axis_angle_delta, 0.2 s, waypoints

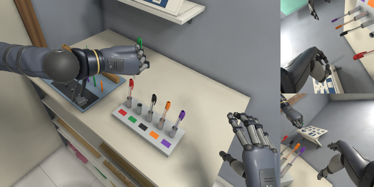R 542 -253 180, 67 61 -42, 31 29 91, 96, tips 15 -12 123, 21 106 124, 4 106 125, -13 107 122, -28 104 102. L 561 66 259, 94 25 -25, -28 96 -8, 0, tips 18 -36 106, 19 -54 108, 7 -44 64, -10 -42 58, -22 -41 52. Base. Camera 214 -182 553, 58 38 -72, 61 -79 8

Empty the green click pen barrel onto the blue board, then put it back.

right position: 0.0 0.0 0.0; rotation: -0.80 0.59 -0.09 0.6; thumb: 0.0 0.0 0.0; index: 0.0 0.0 0.0; middle: 0.0 0.0 0.0; ring: 0.0 0.0 0.0; little: 0.0 0.0 0.0
left position: -0.1 -0.5 -0.1; rotation: 0.46 -0.50 -0.74 2.6; gripper: 0.1; thumb: 0.0 -0.3 -0.1; index: 0.1 0.4 -0.2; middle: 0.0 0.0 0.1; ring: 0.0 0.1 0.1; little: 0.1 0.2 0.2
base: 0.0 0.0 0.0
